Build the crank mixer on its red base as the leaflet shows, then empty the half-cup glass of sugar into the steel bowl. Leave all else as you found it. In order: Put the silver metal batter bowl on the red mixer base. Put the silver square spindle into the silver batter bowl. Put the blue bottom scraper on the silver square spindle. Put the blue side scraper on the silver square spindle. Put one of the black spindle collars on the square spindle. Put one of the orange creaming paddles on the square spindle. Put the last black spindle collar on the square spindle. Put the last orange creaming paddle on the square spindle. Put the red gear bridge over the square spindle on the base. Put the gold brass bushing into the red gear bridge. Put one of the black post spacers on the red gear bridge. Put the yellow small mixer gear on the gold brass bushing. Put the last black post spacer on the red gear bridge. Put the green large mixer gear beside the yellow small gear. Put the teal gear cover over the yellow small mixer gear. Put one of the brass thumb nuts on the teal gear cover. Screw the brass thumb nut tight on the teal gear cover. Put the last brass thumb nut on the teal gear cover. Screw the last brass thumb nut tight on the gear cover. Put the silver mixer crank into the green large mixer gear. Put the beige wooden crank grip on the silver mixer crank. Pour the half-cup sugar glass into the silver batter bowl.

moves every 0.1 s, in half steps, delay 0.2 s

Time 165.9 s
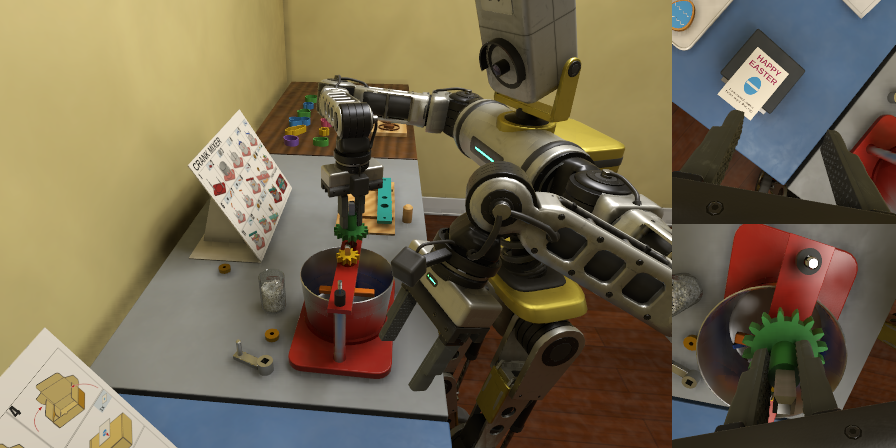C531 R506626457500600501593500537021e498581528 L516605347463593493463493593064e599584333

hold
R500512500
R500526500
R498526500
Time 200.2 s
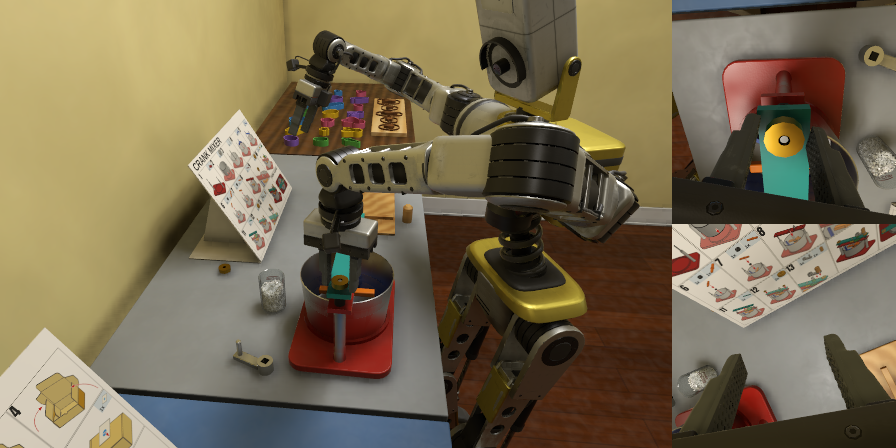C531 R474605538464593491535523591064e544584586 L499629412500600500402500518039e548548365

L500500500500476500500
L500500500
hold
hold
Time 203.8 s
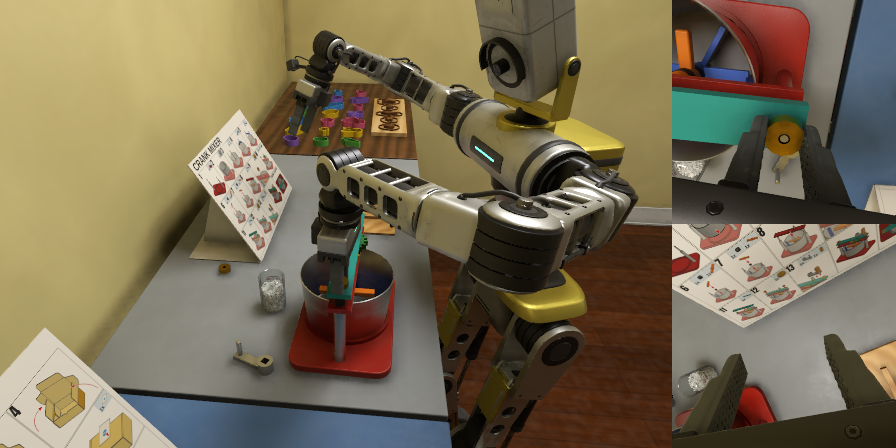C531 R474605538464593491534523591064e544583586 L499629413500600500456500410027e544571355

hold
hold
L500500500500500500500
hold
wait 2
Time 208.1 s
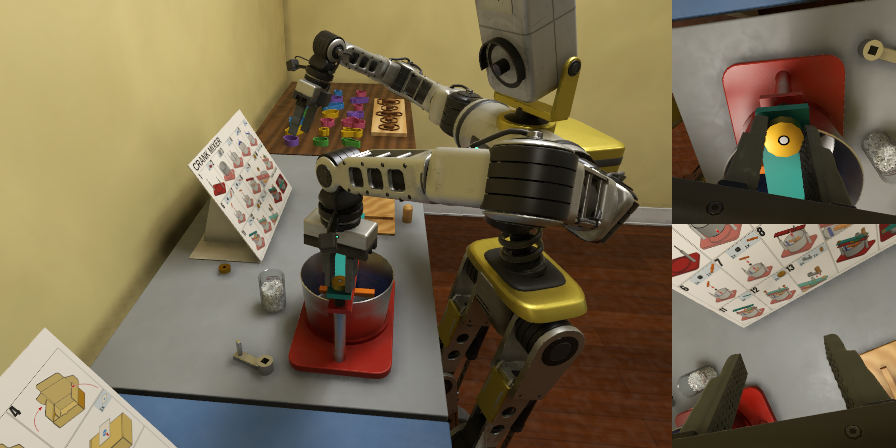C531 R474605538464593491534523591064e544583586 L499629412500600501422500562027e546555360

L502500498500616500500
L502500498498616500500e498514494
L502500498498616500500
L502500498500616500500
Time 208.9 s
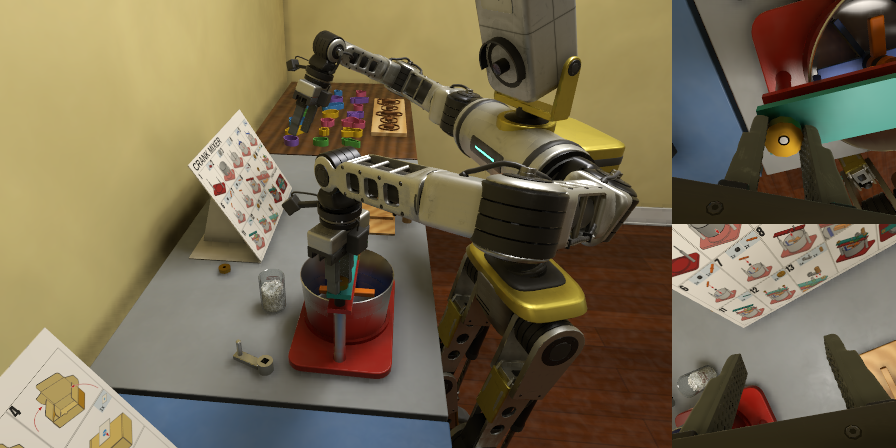C531 R474605538464593491535523591064e544583586 L499629413501600500573499568027e545563358

L502500496498614500500
L502500496498614500500e500508496
L502500496498616500500
L500500496498616502500
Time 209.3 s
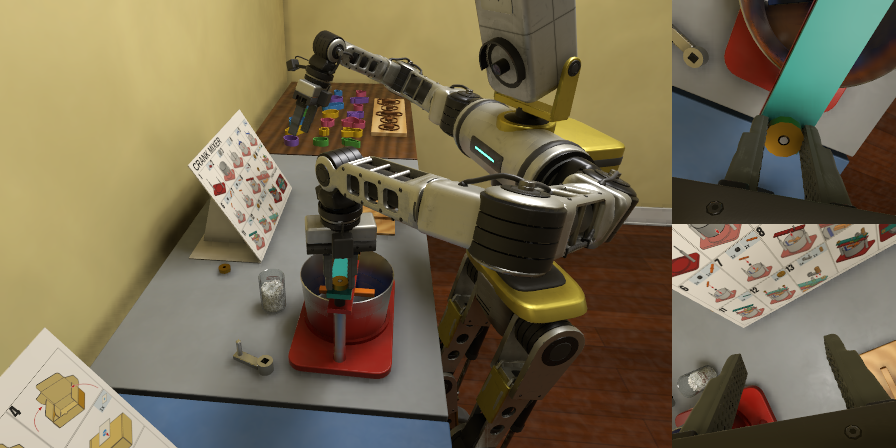C531 R474605538464593491535523591064e544583586 L499629413500600500599500488027e544567357

L500500496498616502500
L500500496498614502500e502506496
L500500496498614500500
L500500496498616500500
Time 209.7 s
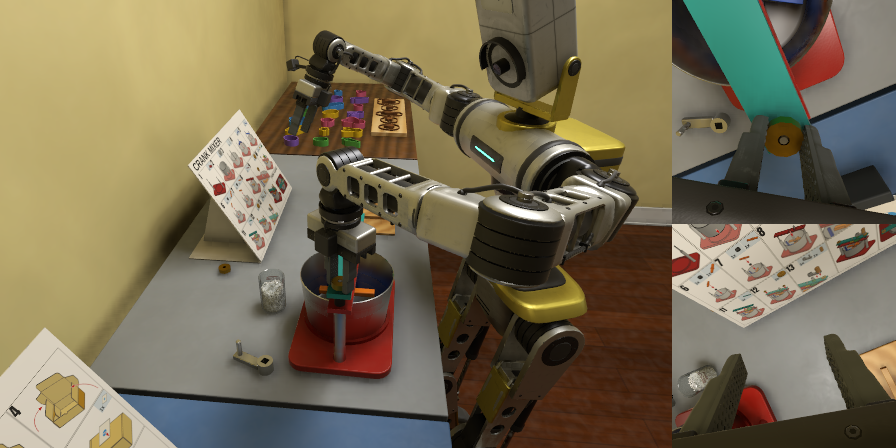C531 R474605538464593491534523591064e544583586 L500629413500600500555500417027e544569356

L500500498498616500500
L500500498498614502500e500508498
L500500498498606502500
L500500498498568500500
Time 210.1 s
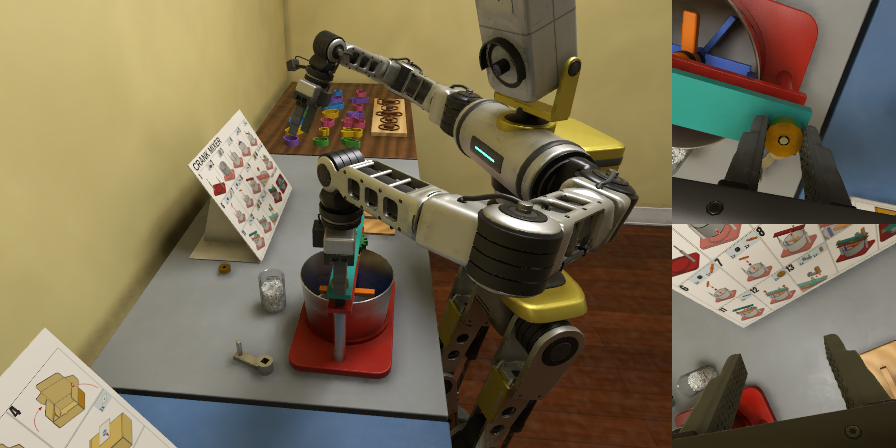C531 R474605538464593491535523591064e544584586 L500629412500600500472500404027e544572355

hold
L500500498500504500500
hold
hold
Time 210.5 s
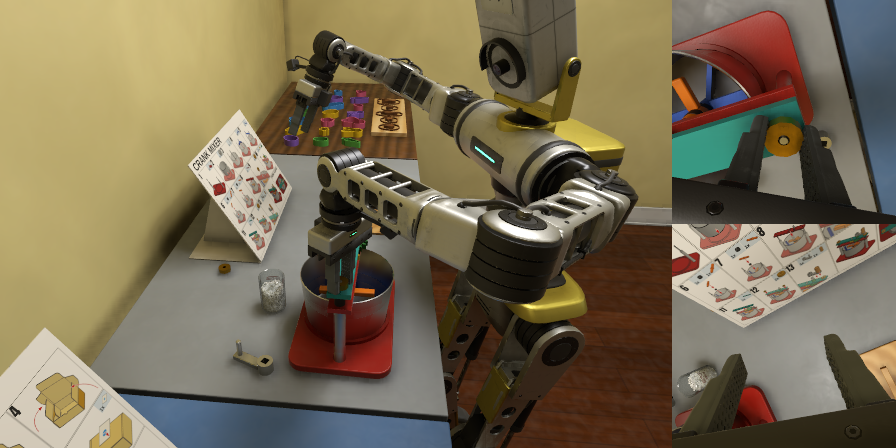C531 R474605538464593491535523591064e544584586 L500629412499600501437500422027e544573355

L500500498500452500512
L500500498500404500500e500486504
L500500498500384500500
L500500502500384500500
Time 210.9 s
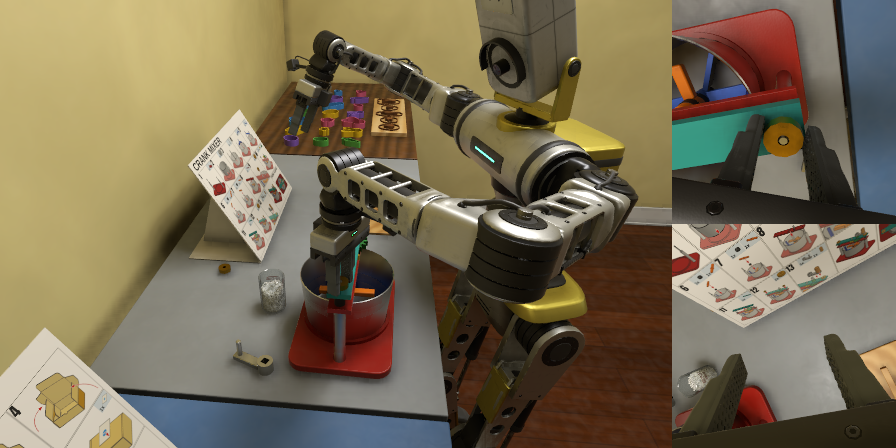C531 R474605538463593491534523591064e544584586 L500629412499600500457500410039e544573355

L500500502500386500500
L500500500500386500500e500488504
L500500500502384500500
L500500500502384500500e502484504
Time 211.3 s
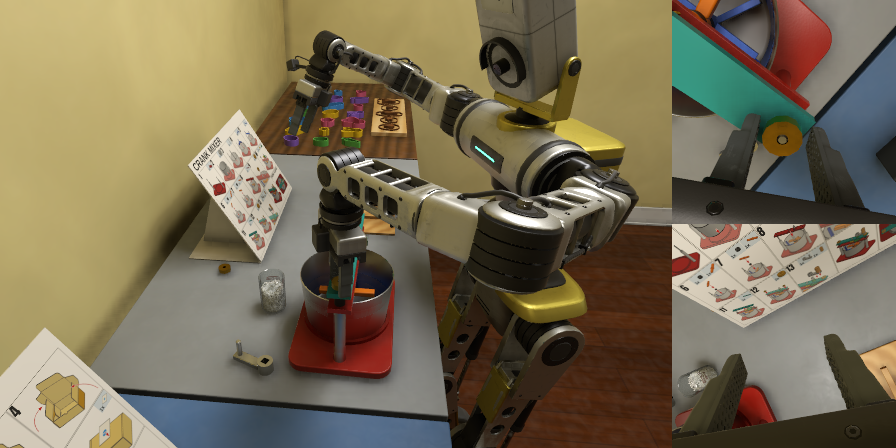C531 R474605538464593491534523591064e544583586 L500629412500600499550499413039e544569356

L500500500500384500500
L500500500500386500500
L500500500500386500500
L500500500500384500500e504484502
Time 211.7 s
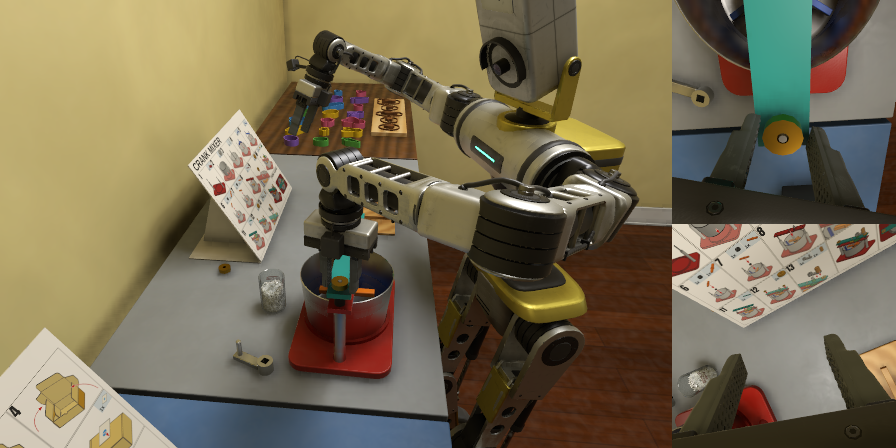C531 R474605538464593491535523591064e544583586 L500629412500600499598500482039e544567357

L500500500500384500500
L500500500500386500500
L500500500500386502500e504482504
L502500500500384500500
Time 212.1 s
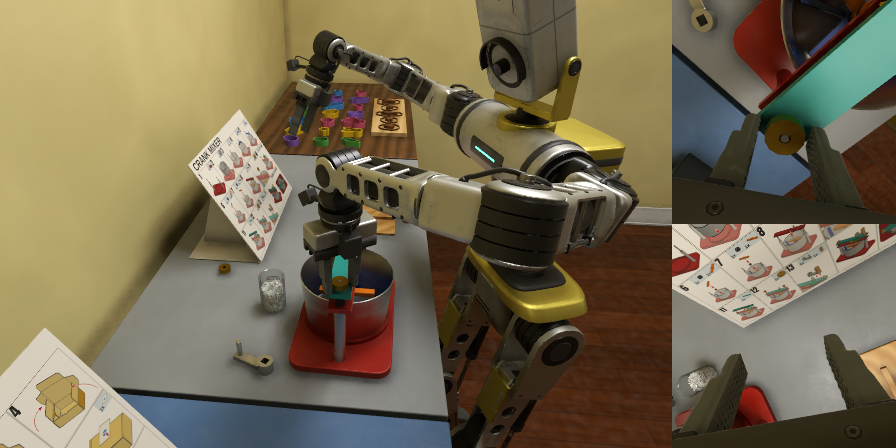C531 R474605538463593491535523591064e544583586 L500629412501600499584500554039e545564357

L502498502502384500500
L500500500502386500500
L500500500500386500500e504478508
L500500500500384500500
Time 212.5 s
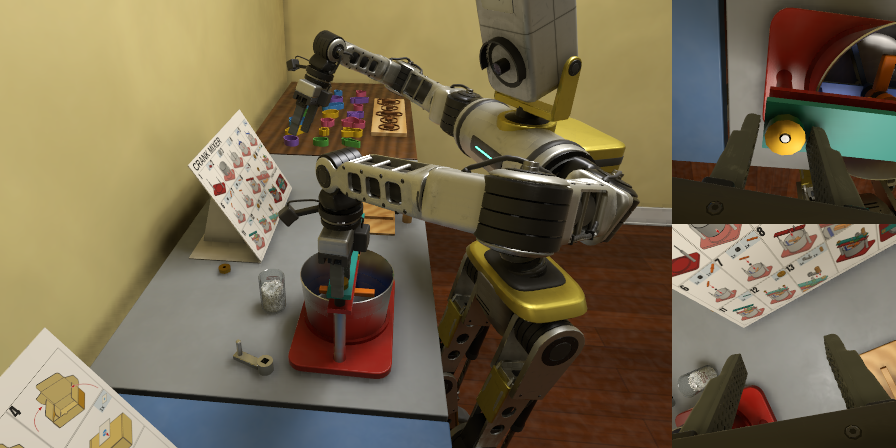C531 R474605538463593491534523591064e544583586 L500629412501600501503499600039e546561358

L500498500500384500500
L500500500500386500500
L498500500500386500500e504476512
L500500500500384500500
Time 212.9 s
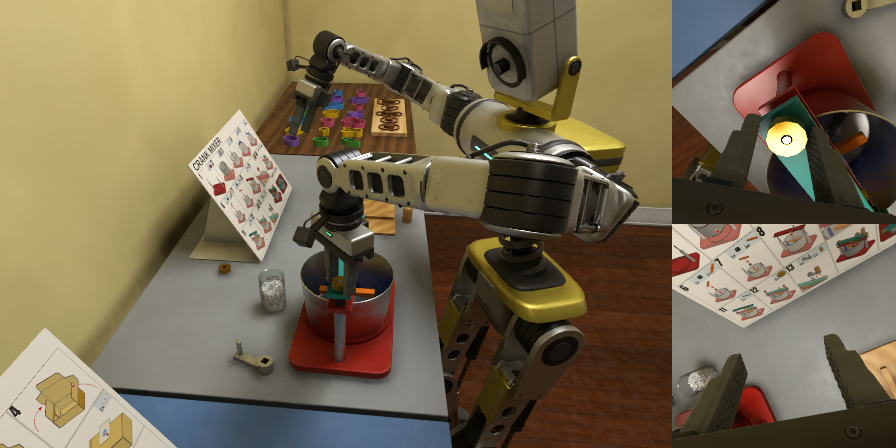C531 R474605538464593491534523591064e544583586 L500629412500600501426499567039e547556360

L500500500500384500500
L500500500500394500500
L500500500500434500500
L500500500502476500500
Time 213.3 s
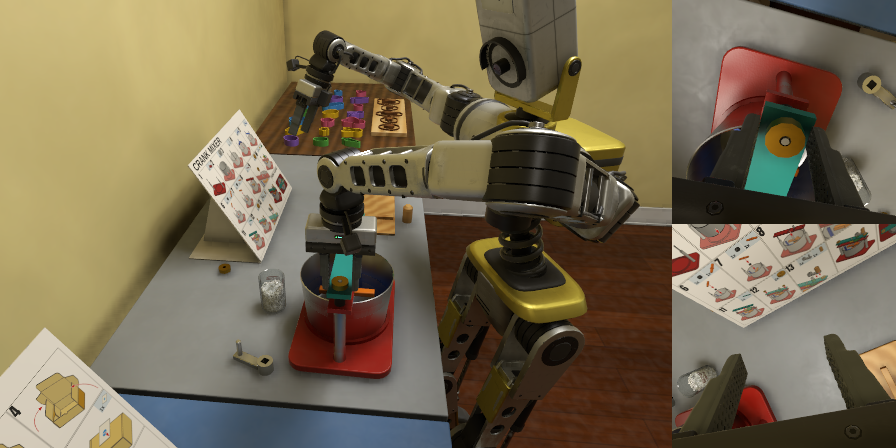C531 R474605538464593491535523591064e544583586 L500629412500600500400500498039e547552362

hold
L500500500500500500500
hold
hold
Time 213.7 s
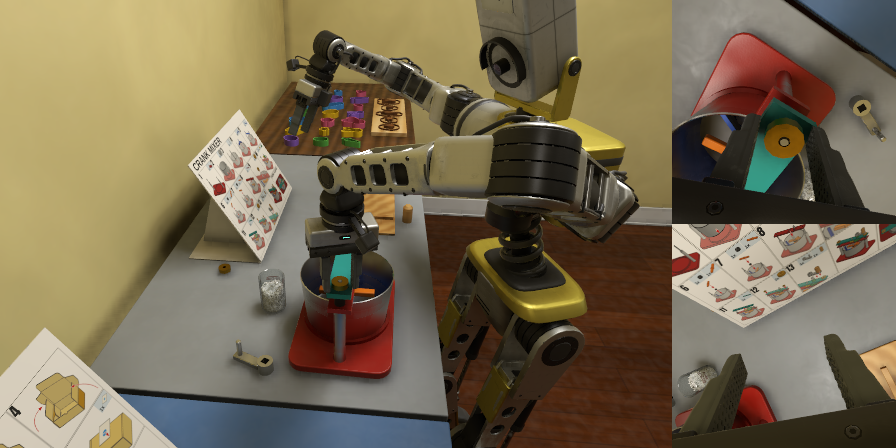C531 R474605538463593491534523591064e544583586 L500629412499600501402500478039e547551363

L500500500500548500461
L500500500500596500500e496516492
L500500500500614500500
L502500500498616500500
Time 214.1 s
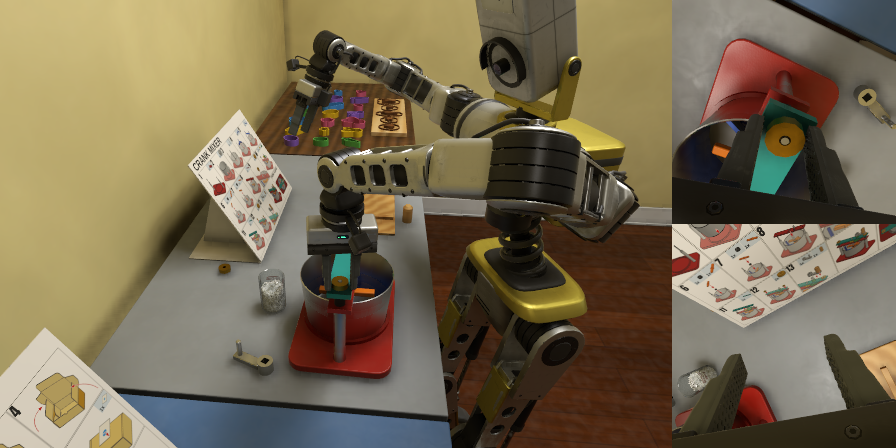C531 R474605538464593491534523591064e544583586 L499629412500600501401499513028e547552362

L502500498498616500500
L502500498500616500500
L502500498500616500500e498516494
L502500498498614500500
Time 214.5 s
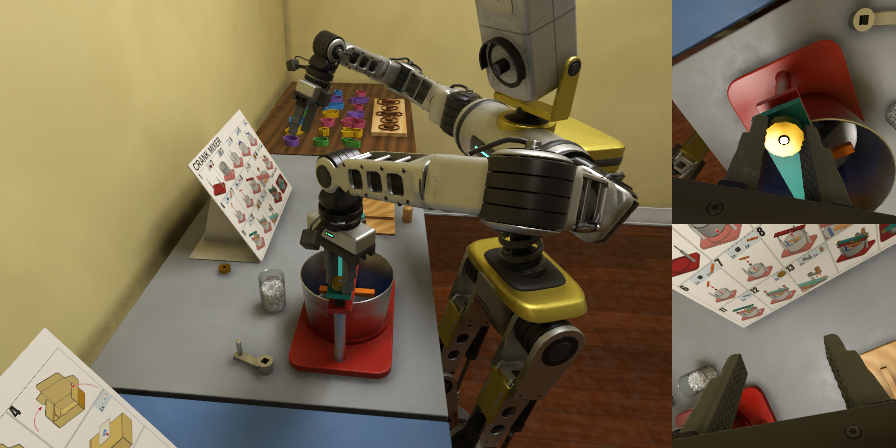C531 R474605538464593491535523591064e544583586 L499629412500600501446499584027e546558359

L502500498498614500500
L502500498498616500500
L502500498498616500500
L502500498498616500500e498510496
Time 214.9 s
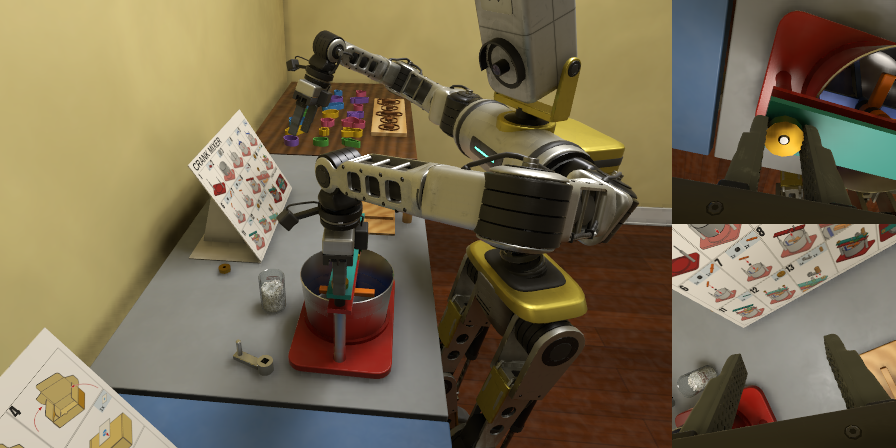C531 R474605538464593491535523591064e544584586 L499629413501600501518499598027e546560359

L502500498498616500500
L502500498498616500500
L502500498498614502500
L502500496498614502500e500510496
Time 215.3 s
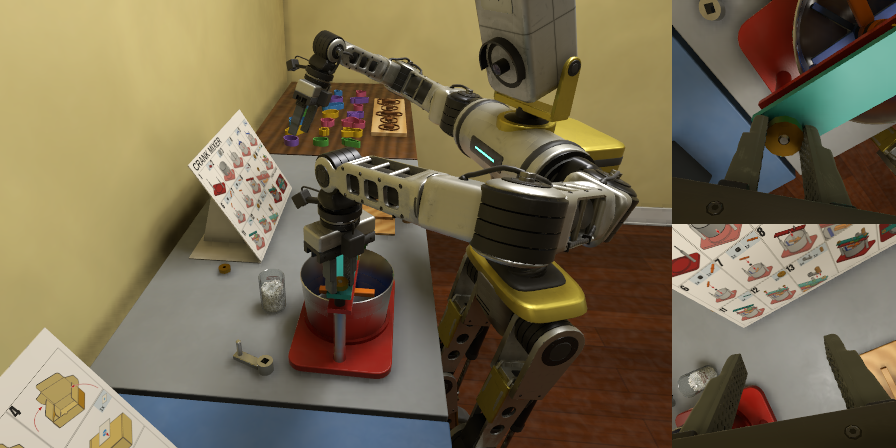C531 R474605538464593491534523591064e544583586 L499629413501600500592499540027e545565357

L502500496498616500500
L502500498498616500500
L502500498498616500500e500510496
L500500498500616500500
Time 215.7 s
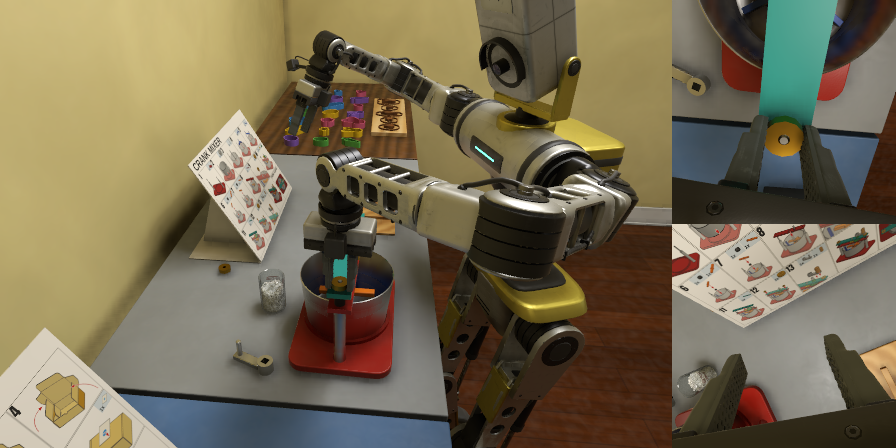C531 R474605538464593491535523591064e544583586 L499629413500600500590500457027e544568356

L500500498500616500500
L500500498498614502500e502510494
L500500498498614502500
L500500498498616500500
